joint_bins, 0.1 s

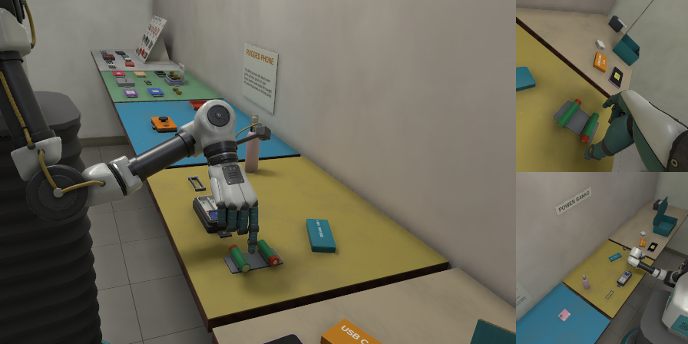R joints 6 24 104 -15 -110 86, 367 -453 953, 1 0 -100, -7 -100 0, 59, tips 15 -4 125, 15 97 126, 6 44 74, -10 40 66, -21 39 59. Torso joints 447. Base. Camera 5 -1065 1381, 50 78 -39, 85 -52 6

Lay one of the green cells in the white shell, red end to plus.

128 128 125 128 129 131 156 128 128 128 128 128 128 128 128 128 128 128 128 128 128 128 128 128 128 128
